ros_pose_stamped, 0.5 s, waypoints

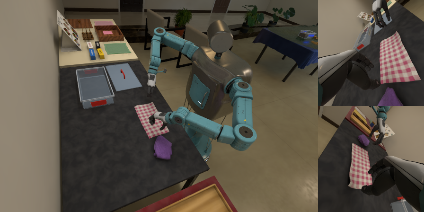R 458 -133 106, 10 6 -99, 51 86 10, 42, tips 15 18 124, 21 75 125, 4 76 125. L 526 155 107, 10 -6 -99, -50 86 -10, 43, tips 15 -18 124, 21 -76 126, 4 -76 126. Base. Camera 837 677 850, -36 -62 -69, -91 39 12
right_pose: {position: {x: 0.4582, y: -0.1327, z: 0.1055}, orientation: {x: 0.264, y: 0.963, z: 0.039, w: 0.039}}
right_gripper: {position: 0.0424}
right_thumb: {thumb_x: 0.0150, thumb_y: 0.0180, thumb_z: 0.1245}
right_index: {index_x: 0.0209, index_y: 0.0753, index_z: 0.1252}
right_middle: {middle_x: 0.0038, middle_y: 0.0756, middle_z: 0.1254}
left_pose: {position: {x: 0.5259, y: 0.1548, z: 0.1068}, orientation: {x: -0.260, y: 0.964, z: -0.043, w: 0.039}}
left_gripper: {position: 0.0428}
left_thumb: {thumb_x: 0.0153, thumb_y: -0.0179, thumb_z: 0.1243}
left_index: {index_x: 0.0208, index_y: -0.0758, index_z: 0.1257}
left_middle: {middle_x: 0.0044, middle_y: -0.0756, middle_z: 0.1255}
base: {forward: 0.0000, left: 0.0000, turn_left: 0.000}

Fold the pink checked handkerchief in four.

right_pose: {position: {x: 0.4616, y: -0.1395, z: 0.1121}, orientation: {x: 0.090, y: 0.996, z: 0.000, w: -0.002}}
right_gripper: {position: 0.0428}
right_thumb: {thumb_x: 0.0152, thumb_y: 0.0176, thumb_z: 0.1243}
right_index: {index_x: 0.0215, index_y: 0.0760, index_z: 0.1245}
right_middle: {middle_x: 0.0038, middle_y: 0.0758, middle_z: 0.1255}
left_pose: {position: {x: 0.5530, y: 0.1623, z: 0.1135}, orientation: {x: -0.087, y: 0.996, z: -0.005, w: 0.002}}
left_thumb: {thumb_x: 0.0153, thumb_y: -0.0180, thumb_z: 0.1244}
left_index: {index_x: 0.0207, index_y: -0.0757, index_z: 0.1258}
left_middle: {middle_x: 0.0044, middle_y: -0.0758, middle_z: 0.1256}
base: {forward: 0.0000, left: 0.0002, turn_left: 0.000}
